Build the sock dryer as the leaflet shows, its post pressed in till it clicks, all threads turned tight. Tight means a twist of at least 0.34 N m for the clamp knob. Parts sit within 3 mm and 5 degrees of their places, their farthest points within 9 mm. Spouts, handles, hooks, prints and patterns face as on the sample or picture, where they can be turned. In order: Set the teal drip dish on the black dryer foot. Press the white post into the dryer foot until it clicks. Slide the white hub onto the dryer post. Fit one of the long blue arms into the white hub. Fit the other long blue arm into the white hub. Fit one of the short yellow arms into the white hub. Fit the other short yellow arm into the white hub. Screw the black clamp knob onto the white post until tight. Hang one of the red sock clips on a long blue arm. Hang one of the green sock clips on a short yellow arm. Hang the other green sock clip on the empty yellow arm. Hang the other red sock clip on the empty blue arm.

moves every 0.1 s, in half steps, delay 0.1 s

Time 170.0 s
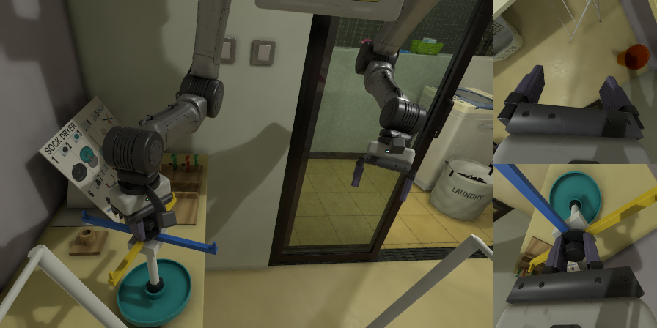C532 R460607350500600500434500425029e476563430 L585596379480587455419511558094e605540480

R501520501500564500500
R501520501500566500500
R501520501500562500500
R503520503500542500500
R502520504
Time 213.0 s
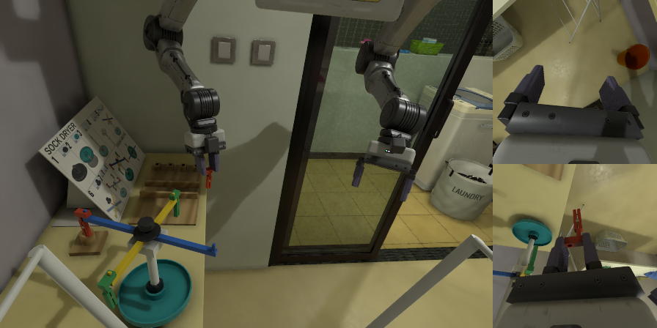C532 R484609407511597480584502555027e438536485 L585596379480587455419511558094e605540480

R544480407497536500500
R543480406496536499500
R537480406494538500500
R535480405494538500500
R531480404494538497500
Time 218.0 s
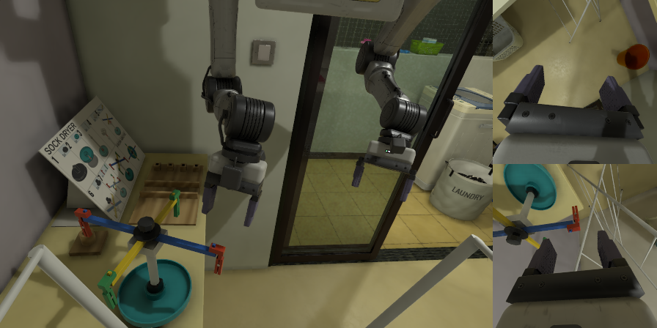C532 R501590349486594468596506474070e490564441 L585596379480587455419511558094e605540480

R525478553500498492500
R520482540498500493500
R514488529
R508492515
R503496506
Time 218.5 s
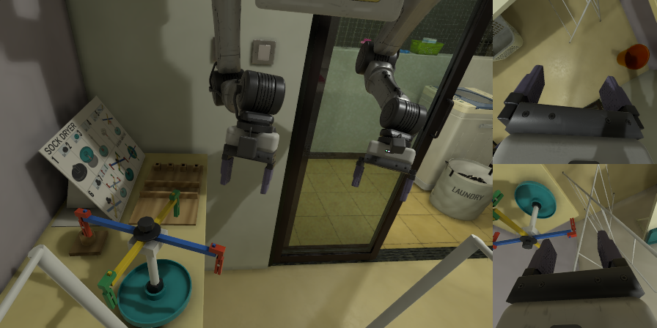C532 R507584362491594467597500475070e493563454 L585596379480587455419511558094e605540480

hold
hold
hold
R494508486500500500472
R486518471
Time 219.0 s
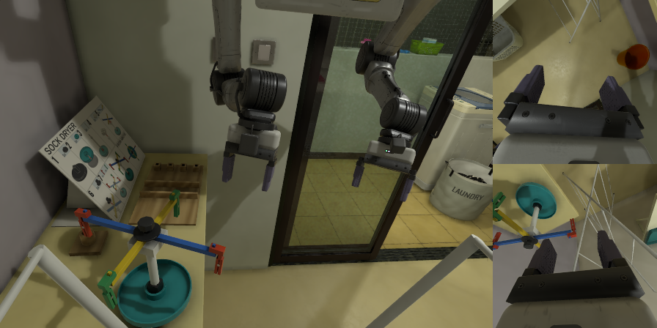C532 R508584363491594467597500474070e493563454 L585596379480587455419511558094e605540480

R475526450499500501500
R468530438
R466536428e476506437
R466538428
R469536439501500499500
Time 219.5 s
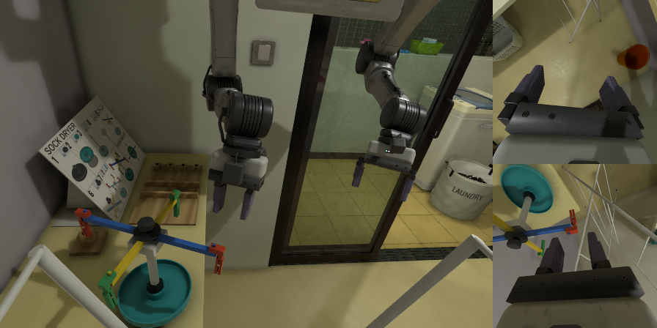C532 R500592347490594467597501474042e489564443 L585596379480587455419511558094e605540480

R475534456
R483530474
R491524489
R498514496
hold
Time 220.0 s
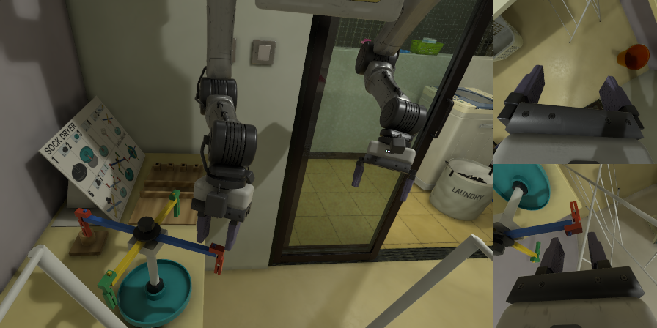C532 R496600338491594468597500475042e486564434 L585596379480587455419511558094e605540480

hold
hold
hold
R500512500
R500524500499500499480
R499528501
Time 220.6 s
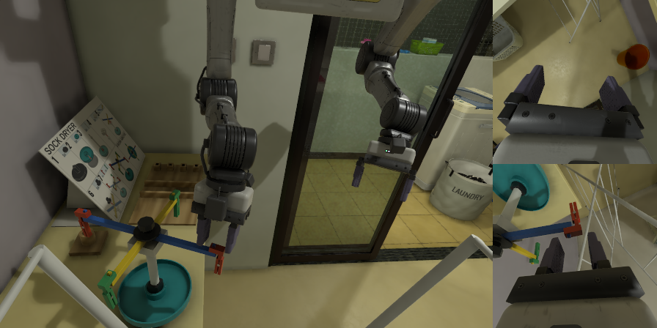C532 R496602338491594467597500475042e486564434 L585596379480587455419511558094e605540480

R499520501
R500512500
hold
R501500501
R502500504500498500500
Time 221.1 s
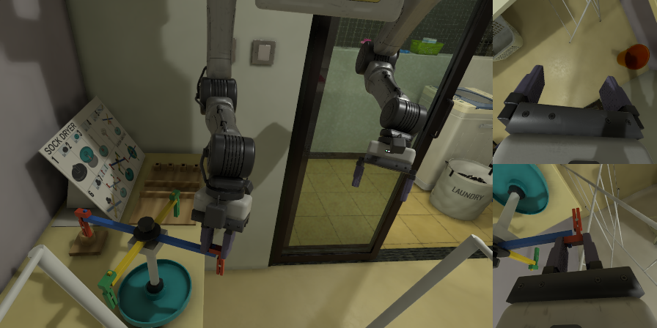C532 R496606338492594467597500475028e486564434 L585596379480587455419511558094e605540480

R502500504500496500500
R501500501500496500493
R500500500500498500504
hold
hold
hold
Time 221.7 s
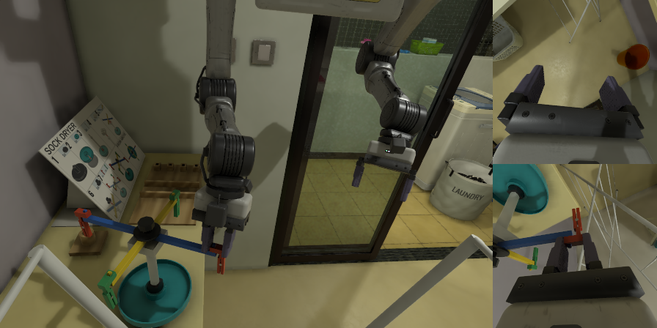C532 R496606339492594467597500477027e486564435 L585596379480587455419511558094e605540480

hold
hold
R500500500501500501513
hold
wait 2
R500492500499500499530
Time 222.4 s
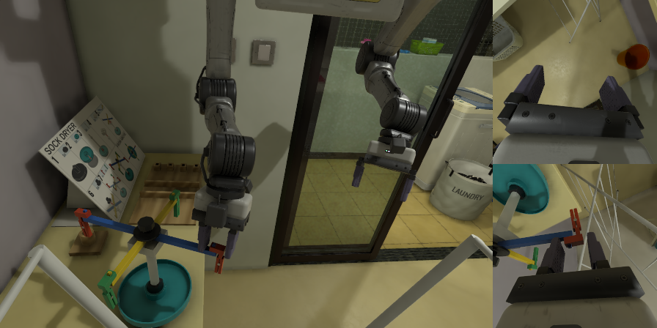C532 R496606339492594467597500477040e486564435 L585596379480587455419511558094e605540480

R500478500
R503462506501500501500
R506448514503502506500
R515444530502502507500
R526448551502502507500
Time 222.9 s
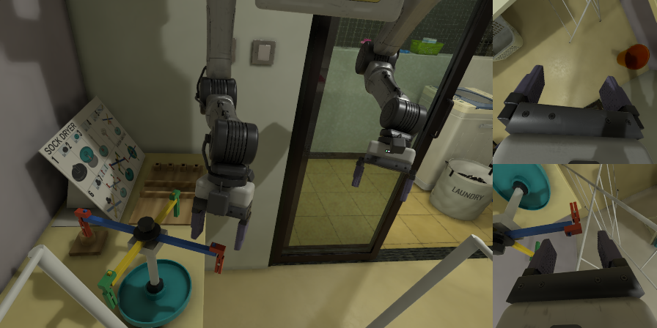C532 R496598340491594468597502476070e486564435 L585596379480587455419511558094e605540480

R535454565
R537464569500500500500
R533472565498498496500
R526478554498498493500
R520482540498498493500
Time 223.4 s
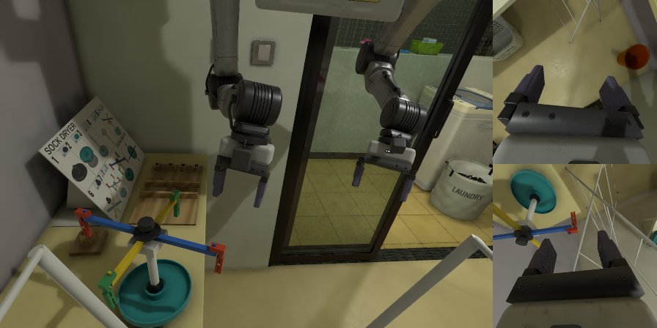C532 R505587356489594467597503476070e491564448 L585596379480587455419511558094e605540480

R514486526
R508492515501500499500
hold
R501500501
hold
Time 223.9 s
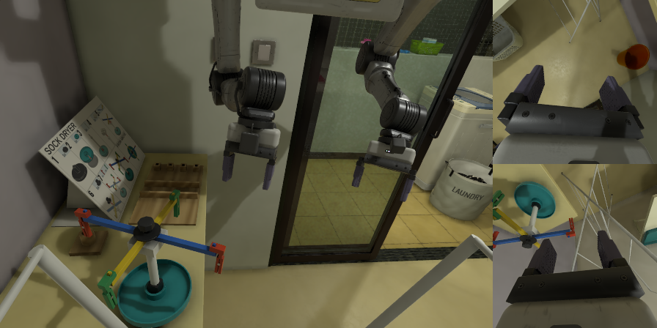C532 R508583363492594467597500477070e492563454 L585596379480587455419511558094e605540480

R500500500
hold
hold
hold
hold
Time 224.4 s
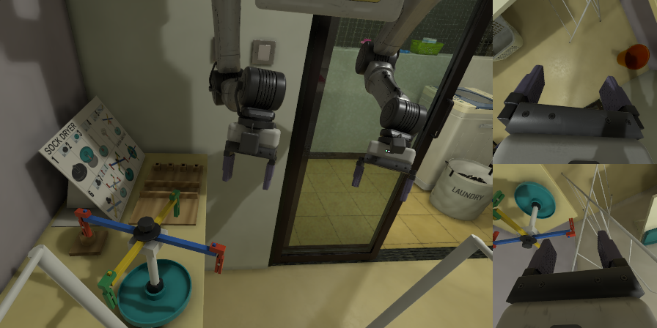C532 R508583363492594467597500477070e492563454 L585596379480587455419511558094e605540480

hold
hold
hold
hold
hold
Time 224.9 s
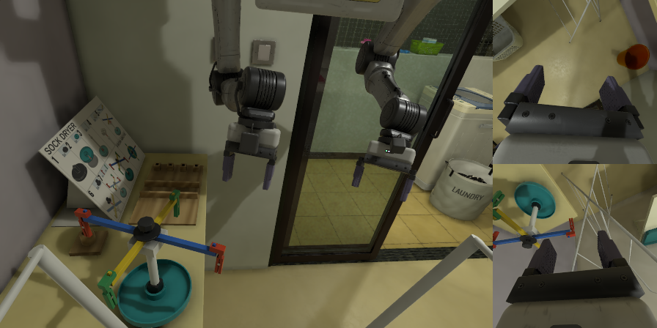C532 R508583363492594467597500477070e492563454 L585596379480587455419511558094e605540480

done
